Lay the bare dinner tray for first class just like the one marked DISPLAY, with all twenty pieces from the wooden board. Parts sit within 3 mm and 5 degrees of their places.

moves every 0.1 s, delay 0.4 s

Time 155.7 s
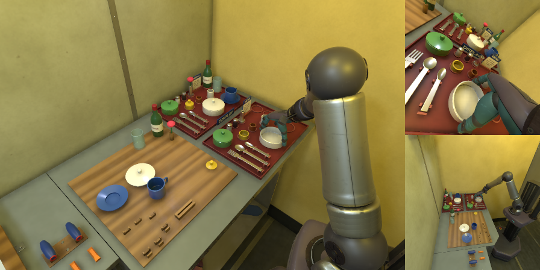C542 R569668437501600500445500583096t515488623i524605624m506605625r490543556l478541551e560558355

Rt501500500i500498501m500501500r500498506l501498505
Rr500499504
R500498499l500500502
R499492499r500500502l500500502
R497484498
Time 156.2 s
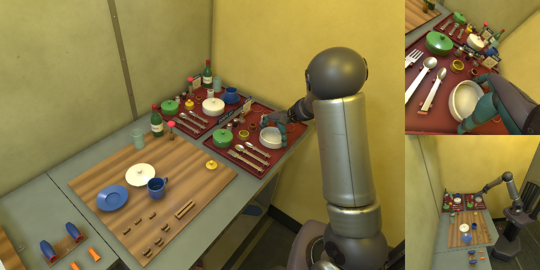C542 R569668436501600500445500583096t514487623i524607624m506605625r490541558l478540552e560558355

R489474494500501500500r500500502e495490479
R479468488r500500502l501500502
R464468481500502500500r500500502
R451472474500503500500r500500502l500500502
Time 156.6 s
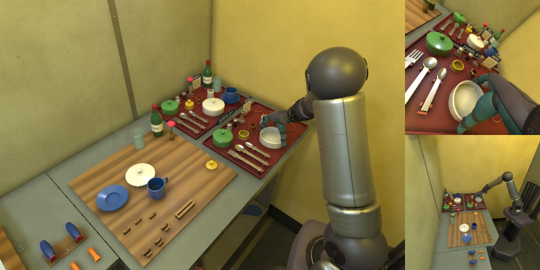C542 R569667436501600500445500583096t515487623i524606624m506606625r490540562l478539556e560558355

R442479470500503500500
R437485467500503500500
R435490466500503501500
R434493466500503501500
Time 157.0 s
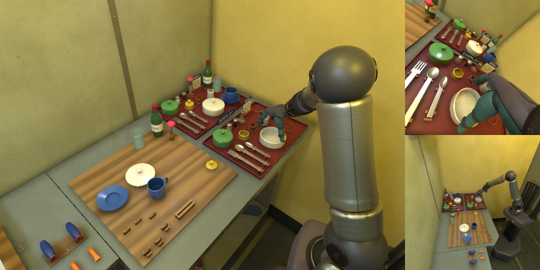C542 R563659434501600500445500584096t515487623i524606624m506606625r490540565l479539559e558554346

R434495466500504501500
R434497466500504500500e482501468
R434498466500504500500e474504467
R434500466500503500500e468508466
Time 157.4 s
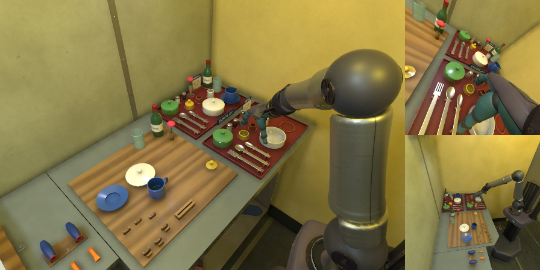C542 R541653422501600500449500586096t515487623i524606624m506606625r490540566l478539560e557548328

R433500465500503501500e463512464
R433501465500503501500
R433501465500504501500
R434501466
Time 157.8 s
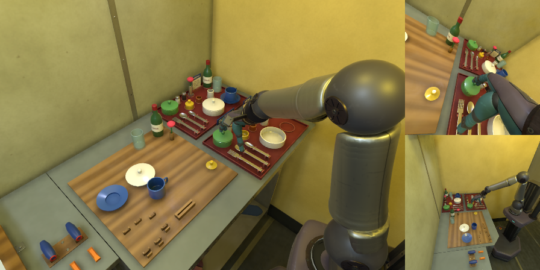C542 R523652413501600500452501588096t515487623i524606624m506606625r490540566l478539560e553548321

R434502466500504501500
R434503466
R435504465500504500500
R435504466500504500500
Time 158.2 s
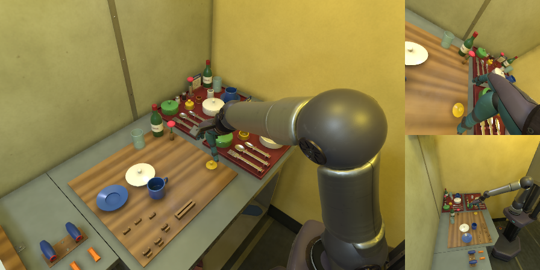C542 R501652402501600500455500589096t515487623i524606624m506606625r490540566l478539560e540553309

R435505466500504500500
R435506466500503501500e468544468
R435507466500503501500e470545473
R435508466500503501500
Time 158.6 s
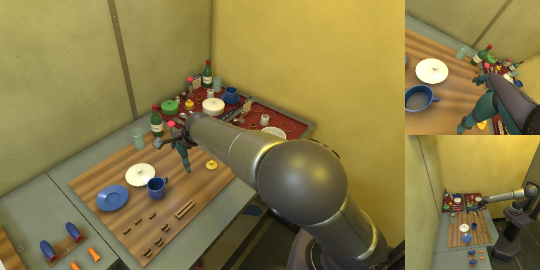C542 R480653392500600500459500591096t515487623i524606624m506606625r490540566l478539560e527563296

R436510467500503500500
R438513468500503500500
R444517471500503500500
R453520476500503501500
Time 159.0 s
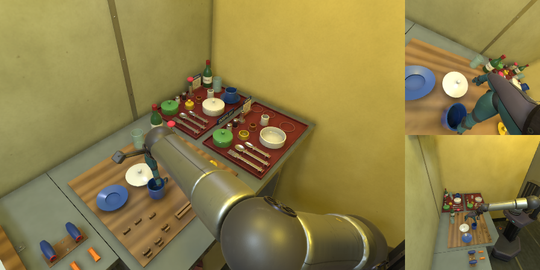C542 R459655381500600500463500593096t515487623i524606624m506606625r490540566l478539560e517577285

R468521483
R481520490
hold
R497507498
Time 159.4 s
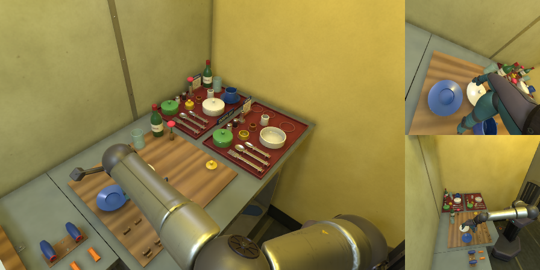C542 R439659370501600500466500594096t515487623i524606624m506606625r490540566l478539560e509590280

R500502500
hold
hold
hold
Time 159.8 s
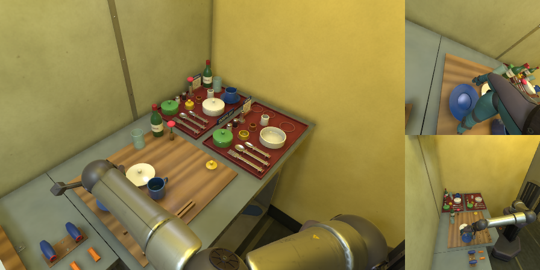C542 R430665366500600500468500595096t515487623i524606624m506606625r490540566l478539560e505598280

hold
R502499501
R502499502
hold
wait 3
